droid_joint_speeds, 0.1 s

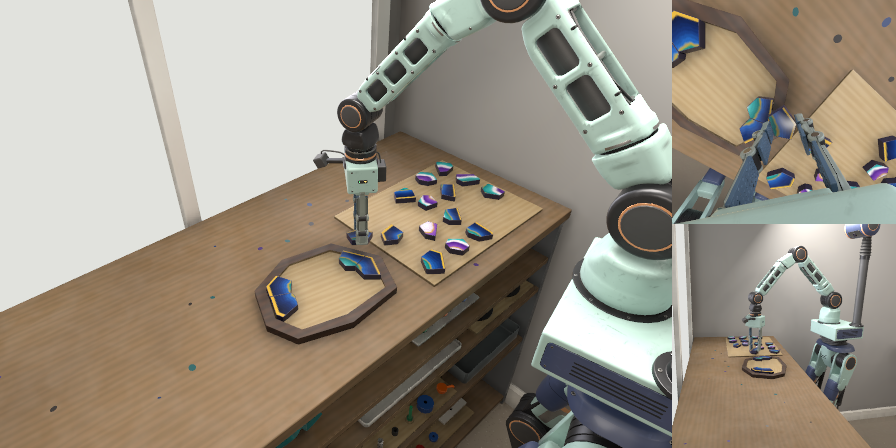R joints 5 40 5 100 -6 41 -37, 533 -9 78, -2 -1 -100, 65 -76 -1, 40. Torso joints 433. Base. Camera 41 708 754, 49 -63 -61, -79 -61 -1

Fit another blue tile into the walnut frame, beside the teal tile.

[-0.20, 0.26, 0.09, -0.42, -0.02, 0.13, 0.06, 0.75, 0.000, 0.000, 0.000, 0.00]
